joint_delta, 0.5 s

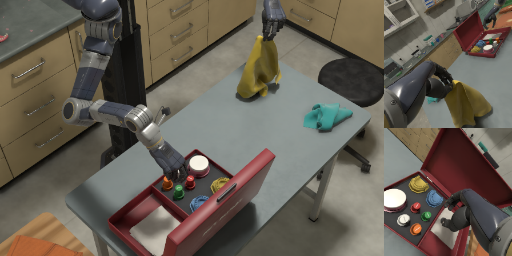R joints 69 44 -62 96 44 -76 -4, 516 -340 978, 0 0 -100, 99 14 0, 28, tips 15 25 124, 24 68 125, 6 68 125, -10 40 66, -22 39 59. L joints 99 68 -76 112 105 -69 -25, 395 297 1100, 10 -29 -95, -81 54 -24, 0, tips 18 -44 122, 24 -58 125, 6 -57 125, -10 -43 56, -22 -42 51. Torso joints 654. Base. Camera 1255 -1076 2353, -45 50 -74, 74 67 0

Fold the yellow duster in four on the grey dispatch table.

R500500500500500500500499t500500500i500500500m500500500r500500500l500501499 L463539556553504552666500t500487495i498511496m500509495r500500500l501501501 B500500500
